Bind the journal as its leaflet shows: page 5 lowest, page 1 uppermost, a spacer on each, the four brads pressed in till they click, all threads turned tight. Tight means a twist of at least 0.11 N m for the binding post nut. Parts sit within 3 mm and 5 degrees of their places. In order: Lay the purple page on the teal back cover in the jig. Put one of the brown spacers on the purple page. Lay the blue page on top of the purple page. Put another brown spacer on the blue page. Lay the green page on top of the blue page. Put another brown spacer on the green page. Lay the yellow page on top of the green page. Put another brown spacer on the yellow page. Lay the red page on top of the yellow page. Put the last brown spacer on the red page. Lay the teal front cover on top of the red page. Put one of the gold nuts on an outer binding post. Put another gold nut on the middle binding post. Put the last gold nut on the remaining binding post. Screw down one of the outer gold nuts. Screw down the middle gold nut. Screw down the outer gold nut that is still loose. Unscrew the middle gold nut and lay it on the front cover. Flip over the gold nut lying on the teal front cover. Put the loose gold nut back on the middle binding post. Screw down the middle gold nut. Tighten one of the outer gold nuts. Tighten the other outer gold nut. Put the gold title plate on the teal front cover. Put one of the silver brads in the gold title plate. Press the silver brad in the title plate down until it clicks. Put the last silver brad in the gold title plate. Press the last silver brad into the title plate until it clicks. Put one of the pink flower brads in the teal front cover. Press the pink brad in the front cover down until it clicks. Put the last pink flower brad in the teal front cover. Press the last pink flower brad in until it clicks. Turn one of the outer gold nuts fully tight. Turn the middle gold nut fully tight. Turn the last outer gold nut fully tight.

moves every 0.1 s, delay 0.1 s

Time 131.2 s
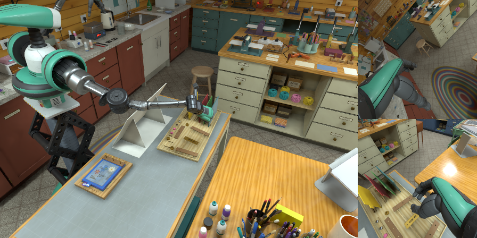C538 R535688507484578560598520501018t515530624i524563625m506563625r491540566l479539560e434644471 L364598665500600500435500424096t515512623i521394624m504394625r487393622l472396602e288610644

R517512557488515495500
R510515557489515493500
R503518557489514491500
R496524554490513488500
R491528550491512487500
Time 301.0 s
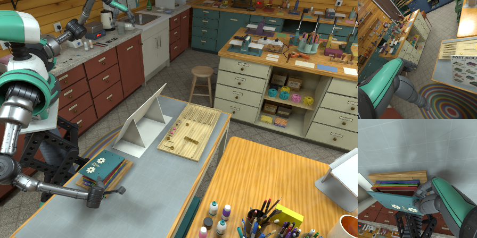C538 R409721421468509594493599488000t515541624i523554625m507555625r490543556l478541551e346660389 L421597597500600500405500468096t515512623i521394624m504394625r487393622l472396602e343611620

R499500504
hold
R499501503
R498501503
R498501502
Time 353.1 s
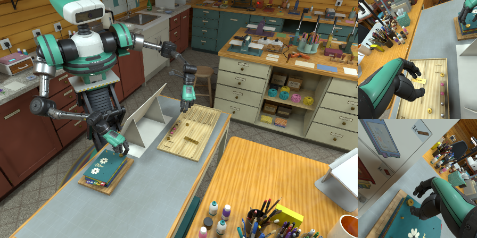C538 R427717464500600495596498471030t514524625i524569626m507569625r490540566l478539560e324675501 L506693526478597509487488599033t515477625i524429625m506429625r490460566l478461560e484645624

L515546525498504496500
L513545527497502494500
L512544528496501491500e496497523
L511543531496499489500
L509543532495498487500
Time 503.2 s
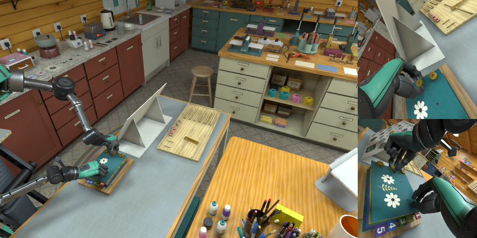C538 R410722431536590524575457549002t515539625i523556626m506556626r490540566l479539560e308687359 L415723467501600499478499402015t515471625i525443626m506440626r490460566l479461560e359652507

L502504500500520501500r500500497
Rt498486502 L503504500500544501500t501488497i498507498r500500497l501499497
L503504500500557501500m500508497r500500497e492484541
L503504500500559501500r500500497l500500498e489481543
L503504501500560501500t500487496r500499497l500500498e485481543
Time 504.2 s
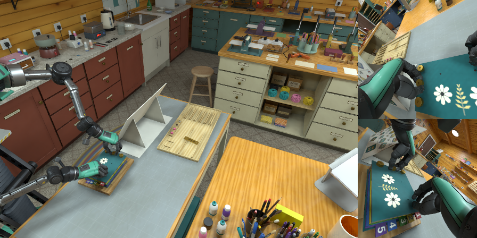C538 R410722431536590524575457549002t515539624i523556626m506556626r490540566l479539560e308688359 L414724466500600500400500501013t515470625i524443625m506442626r490459557l478459553e348641533

L503504502500540500500t499492498i499503499m500504499e500483504
L504503503t500499500i500501500m500501500r500500501l500500501
Rt498485502 L503503503500498501500t500501500i500499500m500499500r500501501l500501501
L503503503500472501500t500501500i500499500m500498500e497518499
L503502502499453500500t500502500i500499500m500498500
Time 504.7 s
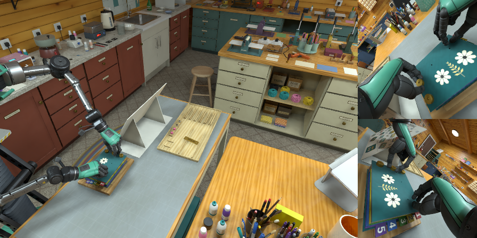C538 R410722431536590524575457549002t515539624i523556626m506556626r490540566l479539560e308687359 L414724466500600500413500549015t516471625i524441626m506441626r490459558l478459553e347635536

L503501501499443499500t500503500i499499500m500498500e510521482
L503501500499440499500t499493499i499502499m501505499r500501508l501501507
L503501499500440499500m501506499
Rt499486504 L502501499500440500500t500498500m500506500e522517456
L501501499500441500500t502495499m500502499
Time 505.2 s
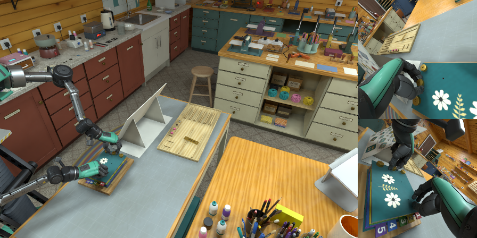C538 R410722431536590524575457549003t515538623i523556626m506556626r490540566l479539560e308688359 L414724467500600499408500461015t514471625i524441625m507442626r490460564l479461558e351645528

L501502499500441501500t503490497i499503499m499503497r500499499l500500499
Rt499487503 L501503499500441501500t503485496i499505498m500506496r500500497l500500497e514515449
L501503499500448501500l501500497
L501503499500470501500r500500497
Rt499486502 L502504499500498501500m499507497r500500497l501499498
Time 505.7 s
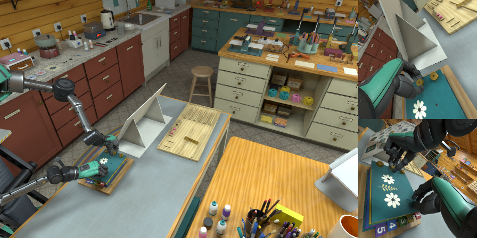C538 R410722431536590524575457549002t515539625i523556626m506556626r490540566l479539560e308688359 L414723467501600500482500402014t514470624i524441625m507442625r490460563l479461557e359653506

L503504500500528501500t502488497i499506499l500500498
L504504500500548501500r500500497l500500498e494487534
L504503500500557501500i499507498l500500498e491482542
L504503500500559500500t500488497i499506498r500499497l500499498e487481544
L504504500500560500500e484483542
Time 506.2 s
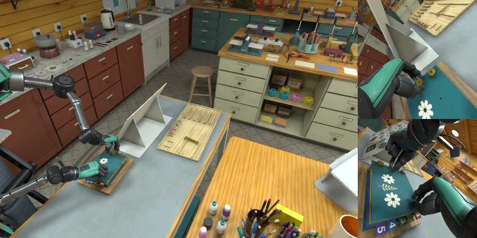C538 R410722431536590524575457549003t515539624i523556626m506556626r490540566l479539560e308688359 L414724467500600500442500419013t516470625i524441626m506442625r490460559l479460554e356650515

L503504500501560500500l500499498e482483539
L503504501501559501500r499499499e481482535
L503504501500557501500e483483528
L503505501500553501500e488485519
L502505501500548501500m500505498r500499499l500499499e497481509
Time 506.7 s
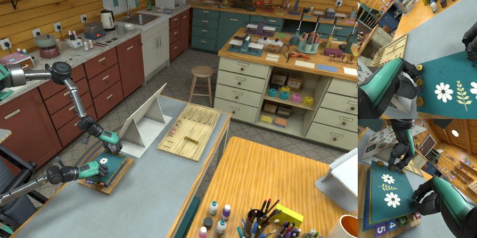C538 R410722431536590524575457549003t515539624i523556626m506556626r490540566l479539560e308688359 L414724467500600500400500507013t516470625i524442625m506443625r490459557l478459552e347641534

L503504501500535501500
hold
L503504502499505501500
L503504502
hold
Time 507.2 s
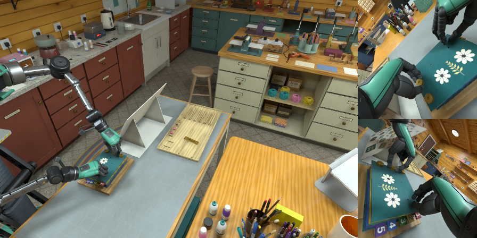C538 R410722431536590524575457549003t515539624i523556626m506556626r490540566l479539560e308688359 L414724466500600500415500553013t516470625i524441625m506443625r490458556l478458551e347635536

Lt499491498i499504499m500504499r500499500
L503503502500497500500t500497500i500501500m500501500r500499500
L503502501500491501500t500501500i500499500m500499500r500501500
L502503501500473501500t500501500i500499500r500501500e497516499
L503502501500455501500t500502499i500498499m500498499
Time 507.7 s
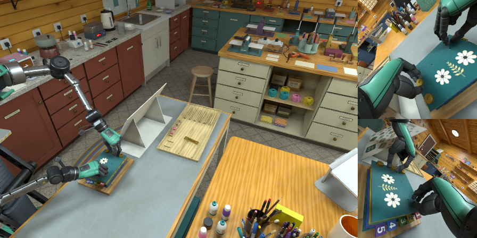C538 R410722431536590524575457549003t515539624i523556626m506556626r490540566l479539560e308688359 L414724467500600500412500547016t516471625i524440626m506441626r490458556l478458551e346636537

L503501501500444500500t500502500i500498500m500498500
Rt498487503 L503500501499441499500t500494500i499501500m500501500r500502510l501503509e517518472
L502501500499440499500i499500500m501500500
L503501500500439499500t499493500
L502502500500439500500t501494498i500503499m500502499r500499502e522518451
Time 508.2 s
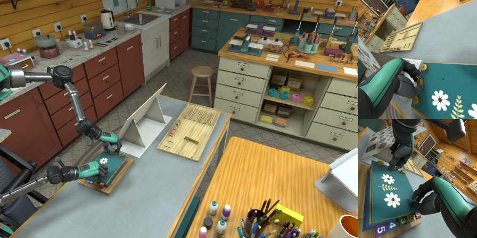C538 R410722431536590524575457549002t515539624i523556626m506556626r490540566l479539560e308687359 L414724467500600499410499456016t514470625i523438626m506440626r490460565l479461559e350645529

L502502500500439500500t502490497i500505499m499505498r500499498l500500498
L502502500500440501500t503487496i499507498m499507497r500500497
L501502500500444501500r500500497l501500497
L501503500501464501500t504487496i499506498m500506498r500500497l501499497e507506467
L501504500501490501500r500500497
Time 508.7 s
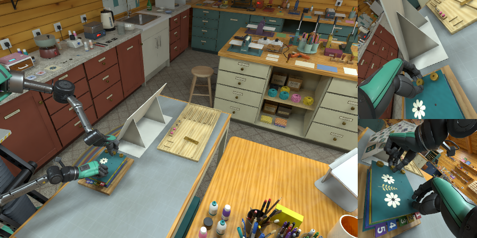C538 R410722431536590524575457549002t515539624i523556626m506556626r490540566l479539560e308688359 L414723467501600499486499401013t514469625i524440625m506441625r490460563l479461557e358654507

L503504500501522501500i499507498r500500497l500500498
L504503501500545500500r500500497l500500498
L504503501500556500500e491485543
Rt499486503 L505503501500559500500t501488497r500499498l500499498e488482544
L505503500500560501500e485481543
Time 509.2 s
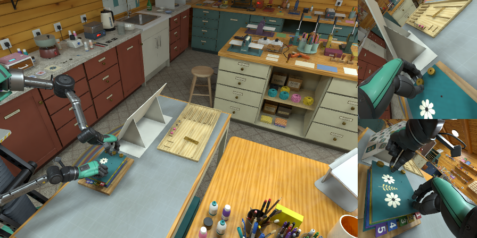C538 R410722431536590524575457549002t515539624i523556626m506556626r490540566l479539560e308688359 L414724467500600500445500417013t515469625i524440625m506442625r490460559l479460553e356651515

L504503500500560501500e482481541
L504504500500559501500t502486496r499499499l500499499e481483536
L503504501500558500500e482483530
L503504501500554500500
Rt499486502 L502505500500550501500m500503499r500499499e495481512
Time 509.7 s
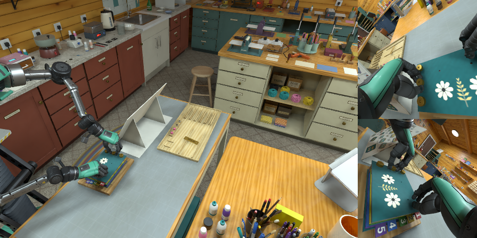C538 R410722431536590524575457549002t515539624i523556626m506556626r490540566l479539560e308688359 L414724467500600500401500512013t515469625i524441625m506442625r490458557l478458551e347642534

L503504500500538501500t501493498i499504499m500502499e501483504
L503502501t499500500i500501500m500501500r500501500e502489501
Rt499485503 L503502501499495501500t500501500i500499500m500499500r500501501e498504501
L502502501499471501500t500502500i500499500m500498500
Rt499486503 L502502501499453500500t500502500i500498500m500498500
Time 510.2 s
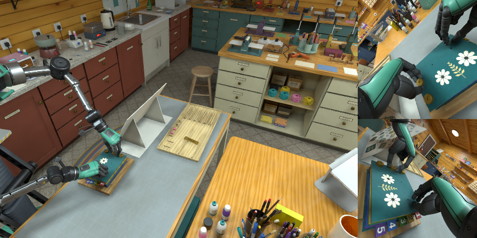C538 R410722431536590524575457549003t515538624i523556626m506556626r490540566l479539560e308688359 L414724467499600500410500544016t515471625i524439626m506441625r490459557l478458551e346637537

L503501500500444499500t500503500i500498500m500498500
L504501500500441499500t500493500i499501500m501500500r500501509l501503508
L503501500500440499500
L502501500500439499500t500497499e522517456
L502501500500439500500t501494498i500502499m499502499r500500501
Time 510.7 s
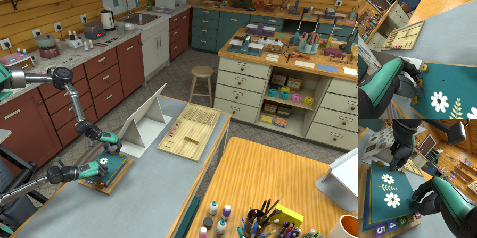C538 R410722431536590524575457549003t515538624i523556626m506556626r490540566l479539560e308688359 L414724467500600499412499452016t514470626i524439626m507439625r490460565l479461559e350647528

L502501500500440500500t502490496i499505498m499504498r500499498l500499498
L501502500500440501500t502486496i499505498m499505498r500500497l501500497e514515449
L500503500501447501500t502488497r500500497l501500497
L501503500501470501500m500505498r500500497l501500497
Rt498487503 L501504501501498501500i499505498r500500497
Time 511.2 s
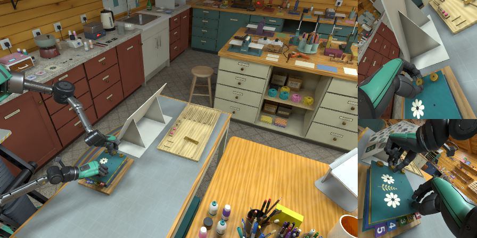C538 R410722431536590524575457549003t515538624i523556626m506556626r490540566l479539560e308688359 L414723466500600499483499402014t514468624i523440625m506440625r490460563l479461557e358654506

L502504502500528500500t501491497i499507498r500500497l500500498
L503504502500548500500t501490497i499506498r500500497l500500498
L504504502500558501500e490484544
L504504501501559501500e488480544
L504504501500560500500t500489497r500499498l500499499e484480543
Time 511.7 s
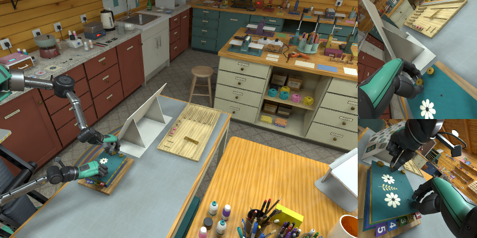C538 R410722431536590524575457549002t515539624i523556626m506556626r490540566l479539560e308688359 L414724467500600500434500425013t515469624i523440625m506441624r490460559l479461553e355652516

Rt499486502 L504504501500560500500e481482541
L503504502500560501500e481483535
L503504502501558501500i500504499m500503499r499499499l500499499e483483529
L503504502500554501500e488483520
L502505501500549501500e496480511
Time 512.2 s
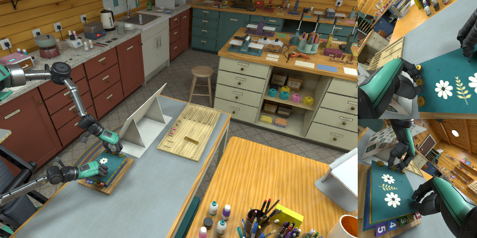C538 R410722431536590524575457549002t515539624i523556626m506556626r490540566l479539560e308688359 L414724466499600501401499515014t515469624i524441625m506441624r490459557l479459552e347643534

L503504502499536500500i499504499r500498499l500499499e501483504
L504504502499518499500
hold
L503504501500501500500
hold
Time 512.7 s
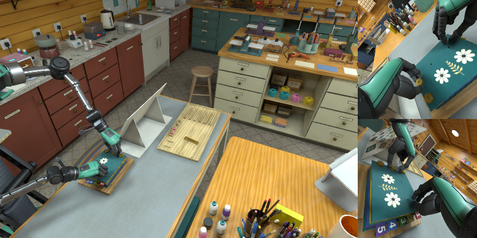C538 R410722431536590524575457549002t515539623i523556626m506556626r490540566l479539560e308688359 L414724466501600500415501553013t515469624i524440625m506441624r490457556l478458550e346637537

Lt499492498i499503499m500502499
L504502502500499501500t500498500i500501500m500501500
L503501501500493501500t500501500i500499500m500499500
L503502501500475501500t500501500i500499500m500499500e497515499
Rt499486504 L503502501499458500500t500502500i500498500m500498500
L503501501499446499500t500502500i500497500m500498500
L503500500499442499500t500496500i500499500m500501501r500503510l501503508
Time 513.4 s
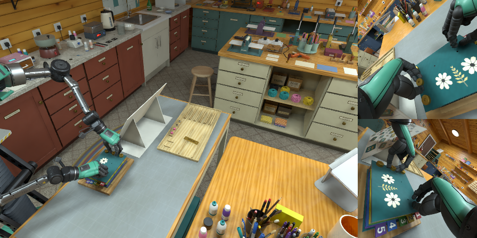C538 R410722431536590524575457549003t515538624i523556626m506556626r490540566l479539560e308688359 L414724467499600500406499534017t515471625i524439625m506439625r490457556l478458550e345641536

L502501499500440499500t500493500m500504501l501503509e521518464
Rt499486502 L502502500500440500500t500496500i500499500
L502501499500440500500t501499499m500506499r500500503
L502502499500441500500t502493498i499501500m500502499e519517449
L501502499501441500500t503488497i499504499m500503498r500500499l500499499
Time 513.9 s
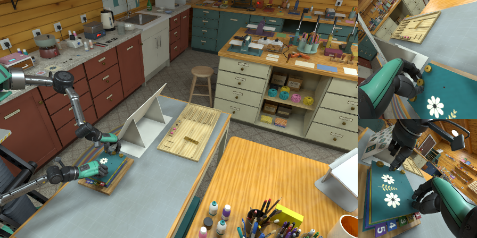C538 R410722431536590524575457549002t515539625i523556626m506556626r490540566l479539560e308688359 L414723467500600499427499432017t513471625i524436625m506442626r490460566l479461559e353651521

L501502499500443501500t503484496i499506499m500504497r500500497l501500497
L501504500500462501500m500506497l501500497
L503504500500488501500r500500497l501500497
L504504501501520501500t503488497r500500497e499494512
Rt498485502 L505504502500543500500l500500498e496488532
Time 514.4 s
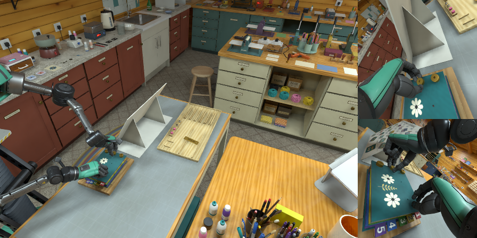C538 R410722431536590524575457549002t516539624i523556626m506556626r490540566l479539560e308688359 L414723466500600500490500400013t514467624i524438625m506441625r490460563l479461556e357657504

L505504502500556500500i499505498r500500497l500500498e492484543
L505504501500560501500e488483545
L505504500501560501500r500499497l500499498e484482544
L505503500500560501500e482482541
L504503500500560500500e481481537
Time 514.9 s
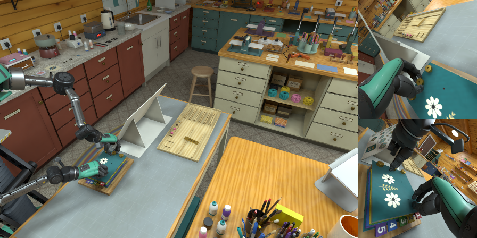C538 R410722431536590524575457549003t515538624i523556626m506556626r490540566l479539560e308688359 L414724467500600500418500443013t514468625i523439624m506443625r490460559l479461553e352649523

Rt499486503 L504504500500560500500t502486496m500503499r500499498l500499499e482482531
L503504500500556501500e487483522
L503505499500551501500e494482513
L503504499500541500500t501492498i500502499m500502499e501482505
L503502500t500499500i500501500m500501500r500500501
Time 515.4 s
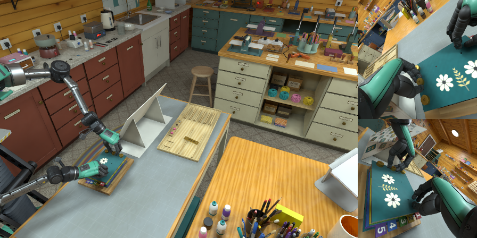C538 R410722431536590524575457549003t515538624i523556626m506556626r490540566l479539560e308688359 L414724467499600501406499534013t514468625i523439625m506443625r490458556l478459551e345640537

Rt499487503 L503502500499499500500t500501500i500499500m500499500
L502502500499474501500t500502500e497517498
Rt499487503 L502502500499455500500t500502500i500498500m500498500
L502501500499444499500t501503500i500497500m500498500
L503500499499441499500t501493499i500501501m500500501r500501509l501502508e517518471
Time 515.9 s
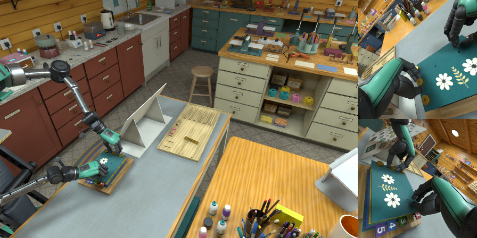C538 R410722431536590524575457549003t515538624i523556626m506556626r490540566l479539560e308688359 L414724467499600500402499522017t514471625i523437625m506440625r490458557l478459552e345643536

L503501499499441499500t501492499m500500501
Rt499487503 L502501500500440499500t501497500i500503501m500500499l500501506
L502502500501440500500i500505500m500500499e521518452
L502502500500440501500t502498499i500506499
L502502499500441501500t501494499i500502499m500501500
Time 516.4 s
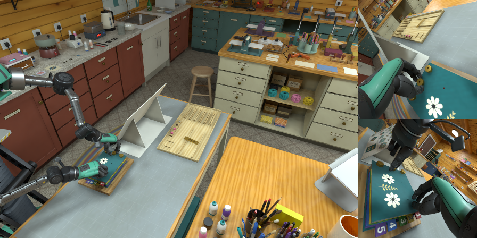C538 R410722431536590524575457549002t515539624i523556626m506556626r490540566l479539560e308687359 L414724467500600499430500429016t514470625i523438626m506440625r490459566l479461559e353652520

L500502500500446501500t501489497i500501499m500503499r500500499l500500499
L500503500501468501500t502485496i499503499m500505498r500500497l501500497e506505469
L501504501501494501500i499506498m500507497
L503504501501525500500t501489497m499505498r500500497l501499497
Rt498487503 L504504502500546500500t501488497m499506498r499500497l501500498
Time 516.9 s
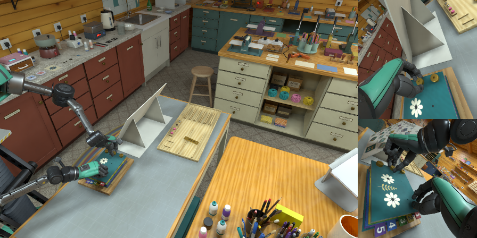C538 R410722431536590524575457549003t516539624i523556626m506556626r490540566l479539560e308688359 L414724466500600500489500401013t515467624i524439626m507440625r491459564l479461557e357657504

L504503502500558500500t501489497m500505498l500500498e490485545
Rt498486503 L504503502500560501500t501488496r500500497l500500498e488481546
L504503501500560501500t501486496l500500498e485480544
L504503501500560501500r500499497l500499498e482481541
Rt499486502 L504503501500560500500l500499498e481481537
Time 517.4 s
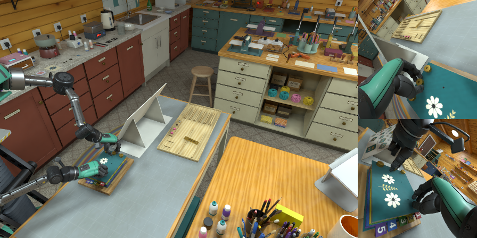C538 R410722431536590524575457549002t515539624i523556626m506556626r490540566l479539560e308688359 L414724467500600500421500438013t514469625i524440625m506441625r490460560l479460554e351650524

L503504501500559500500r500499498e483482530
L503504501500554500500e488483521
Rt499485503 L503505501500550501500r500499498l500499499e496481511
L503504501500538500500e500484505
L504504501499520500500e502491501
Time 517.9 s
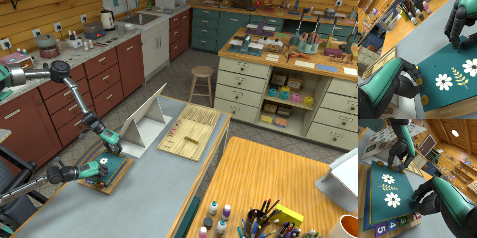C538 R410722431536590524575457549002t515539624i523556626m506556626r490540566l479539560e308688359 L414724467499600500407499537013t515468625i524440625m506441625r490458557l478459552e345641537

L503504501499507500500
hold
hold
L504503501500499500500t500490497i499504499m500503499r500499500
L504502501500494500500t500497500i500501500m500501500
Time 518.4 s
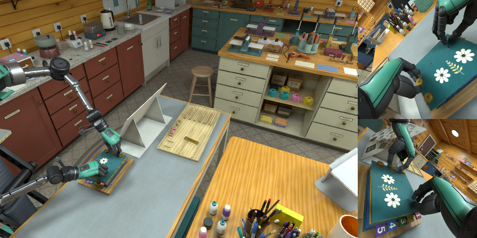C538 R410722431536590524575457549003t515538624i523556626m506556626r490540566l479539560e308688359 L414724467500600500415500553013t515468625i524440625m506441625r490458556l478459551e345638537

L503502500500477501500t500501500i500499500m500499500r500501500e497514499
L503502501500459500500t500501500i500499500m500499500r500501500
Rt499486502 L503502501499447499500t500501500i500498500m500498500
L503501499499442499500t501497499i499501500m500501500r500501507l501502506
L503501499499441499500i499501500m500504500r500502510l501502509e520518465
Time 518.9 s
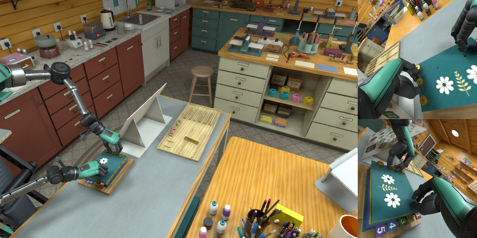C538 R410722431536590524575457549003t515538624i523556626m506556626r490540566l479539560e308688359 L414724467499600500400499509017t514471625i524438625m506439625r490458556l478459551e345645535

L502501499500440500500
L502501499501440500500t501497500m500505500
L501502499500440500500t502493498i500502499m500500499e519518449
Rt499487503 L501502499500441500500t503488497i500504499m499502498r500499498l500500498
L501502499500443501500t503485496i499506498m499504497r500500497
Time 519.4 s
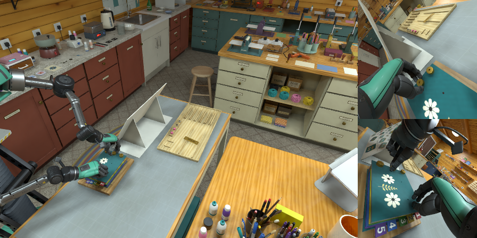C538 R410722431536590524575457549003t515538623i523556626m506556626r490540566l479539560e308688359 L414724467500600499441499419015t513470625i524439625m507442626r491460566l479461560e354654517

L501503499501461501500l501500497
L502504500501485501500t503488497r500500497l501500497
L503504501500517501500r500500497
L504503501500541501500l500500498e496489531
L504503501500555500500r499500497l500500498e492484543
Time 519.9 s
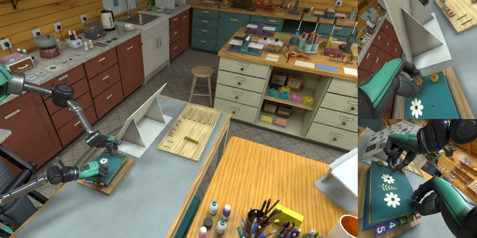C538 R410722431536590524575457549003t516538624i523556626m506556626r490540566l479539560e308688359 L414724466500600500483500402013t513468624i524439625m506442624r491460562l480460556e356658505

L504503501500559500500e488482546
L505503501500560501500r500499497l500500498e485482545
Rt499487504 L505504501500560501500e483482542
L504504500500560501500e481481538
Rt499487503 L504504500500560500500m500502499r499499499l500499499e482481532
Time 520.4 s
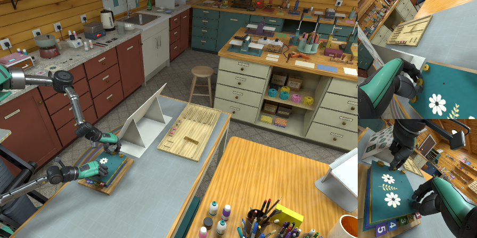C538 R410722431536590524575457549002t515539624i523556626m506556626r490540566l479539560e308688359 L414724467499600500409500459013t513469625i523440625m506443624r490460558l479460553e350649527

L503504500500556500500e487482523
L503505500500551501500e494481514
L503504500500542501500t501492498i500504499m500501500e500482506
L503502500499523500500t500499500i500501500m500501500
L503502500499501500500t500501500i499500500m500499500
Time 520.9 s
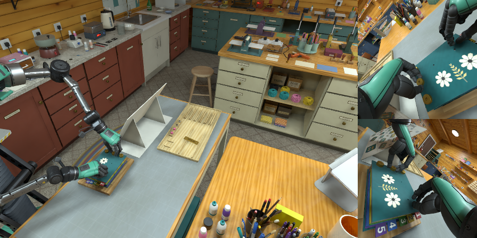C538 R410722431536590524575457549002t515539624i523556626m506556626r490540566l479539560e308687359 L414724467500600501409499540013t514468624i523439625m506443624r490459557l478459552e344640537

L502502500499475501500t500502500i499499500e497516498
Rt499486503 L502502501499456500500t500502500i500498500m500498500
L503501501499445499500t500502500i500497500m500498500
Rt499486502 L504501500500442499500t501495500i501500500m501498501r500501509l501502508e517519472
L503501499500440499500t501493500i501500500e522518462
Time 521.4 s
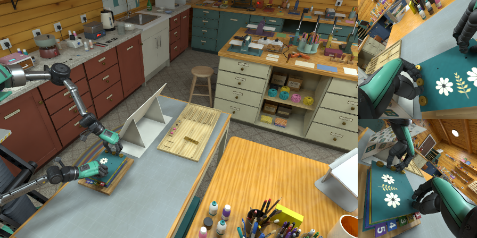C538 R410722431536590524575457549002t515539625i523556626m506556626r490540566l479539560e308688359 L414724467499600499400499505019t514472625i523437625m506440624r490459557l478459552e344646535

L502501500500440499500t501495500l500501506
Rt499485503 L502501500500440500500t502494498i499501499m500501499
L502502500500440501500t503490497i499503499m500504499r500499498l500499498e518517448
L502501500500440501500t503487496i499505499m499505498r500500497l501500497
L501502501501444500500r500500497l501499497
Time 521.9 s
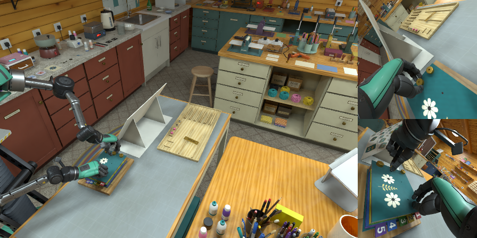C538 R410722431536590524575457549003t515538624i523556626m506556626r490540566l479539560e308688359 L414724467500600499443499418015t513468625i523438625m507439625r490460565l478461559e354655516

L501503501501464501500m500505498r500500497l501499497
L502504501501491501500t502488497i499505499r500500497
L503504502500522500500t502491498i499504499m500503499r500500497l500500498e499494516
L504503502500545500500t502492498m500502499r500499497l500500498e495489536
L504503502500557500500t501491497m500503499l500500498e491485545
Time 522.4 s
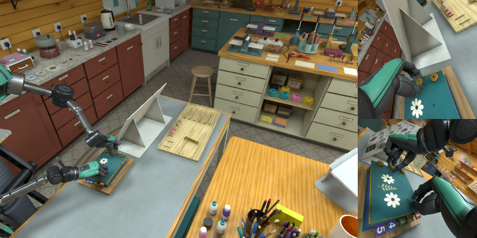C538 R410722431536590524575457549003t516538624i523556626m506556626r490540566l479539560e308687359 L414724466500600500487500401013t514467624i524438625m506440624r490460561l479460555e356658506

Rt498486503 L504504502501560501500t501489497r500499497l500499498e487484546
L504503501500560501500t501487497i500504499l500499498e484482545
L504503501500560501500r500499498e482481542
L504504501500560500500l500499499e481481538
L504504502500559500500i499503499r500499499e483481531
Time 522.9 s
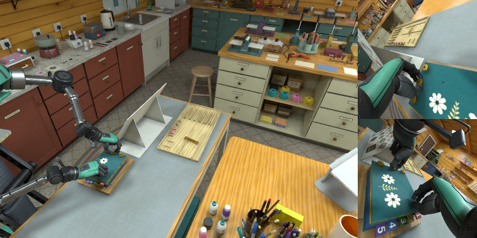C538 R410722431536590524575456549002t515539624i523556626m506556626r490540566l479539560e308688359 L414724467499600500407499463014t513468625i524440625m506440625r490458557l478459552e349650528

Rt499486502 L503504502500555500500e488482522
L503505501500550501500e495480513
L504505501500539500500e501482505
Rt499486503 L504504501499522500500e502490501
hold
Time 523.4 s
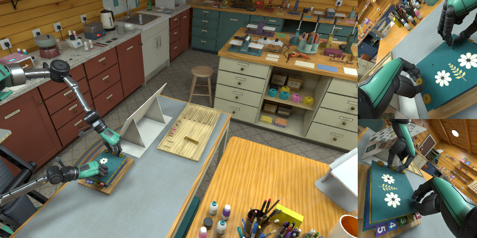C538 R410722431536590524575457549003t515538624i523556626m506556626r490540566l479539560e308688359 L414724467500600501412499547014t515468625i523439625m506440625r490457556l478458551e344640537

Lt499488496
hold
Lt499490497
L504503501500499500500t500496499i500501499m500501499
L504502501500496500500t501500500i500499500m500499500
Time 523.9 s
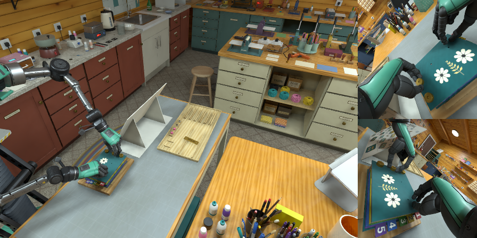C538 R410722431536590524575457549003t515538624i523556626m506556626r490540566l479539560e308688359 L414724467500600500415500553014t514468625i523439625m506440625r490457556l478458551e344640538

L503502501500480500500t500501500e497513499
L503502501500461500500t500501500i500498500m500498500
L503501500499447499500t500502500i500497500m500497500
Rt499487503 L503501499499442499500t501498500i500500501m500500501r500502505l501502504
L502501499499441499500i500503501m500503501r500502510l501503509
